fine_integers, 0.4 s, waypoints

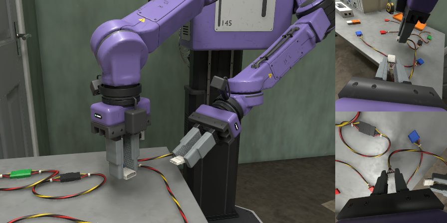R 582 -423 851, 0 0 -100, -59 81 1, 23. L 550 -300 848, 42 -76 -50, -87 -49 0, 22. Camera 1122 -460 1115, -94 20 -28, 21 98 1
58214,-42324,85147,9692,-29848,-68,2304,54957,-30047,84805,20284,-11888,11686,2171

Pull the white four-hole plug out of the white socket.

58182,-43576,81852,5281,-30978,-37,3,55009,-30110,84605,20193,-11994,11619,2
